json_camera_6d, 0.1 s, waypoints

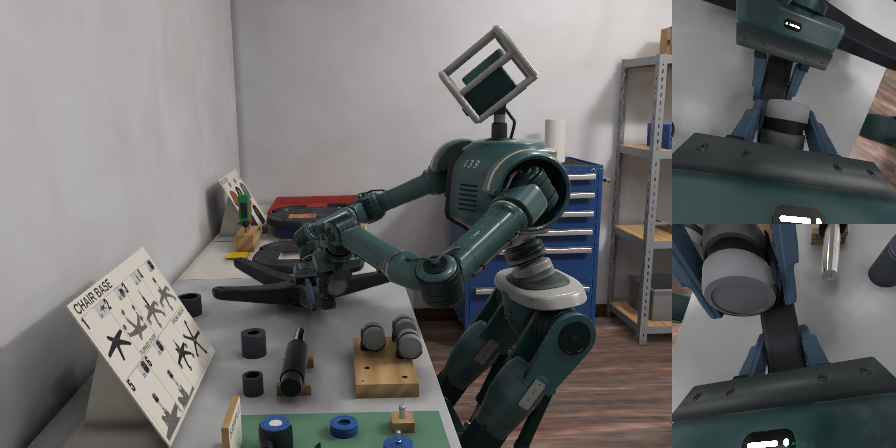R -33 209 1615, 22 84 -50, -95 7 -30, 42. L -9 158 1578, -11 69 71, 95 -14 28, 55. Base. Camera 1326, -3 -98 -20
{"right": {"position": [-0.033, 0.209, 1.615], "rotation": [0.214, -0.539, -0.815, -0.953, 0.069, -0.297], "gripper": 0.042}, "left": {"position": [-0.009, 0.158, 1.578], "rotation": [-0.295, -0.706, 0.643, 0.949, -0.140, 0.282], "gripper": 0.055}, "base": [0.000, 0.000, 0.000]}

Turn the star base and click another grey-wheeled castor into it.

{"right": {"position": [-0.037, 0.195, 1.613], "rotation": [0.207, -0.541, -0.815, -0.955, 0.069, -0.288], "gripper": 0.032}, "left": {"position": [-0.006, 0.167, 1.580], "rotation": [-0.292, -0.703, 0.649, 0.951, -0.138, 0.278], "gripper": 0.046}, "base": [0.000, 0.000, 0.000]}
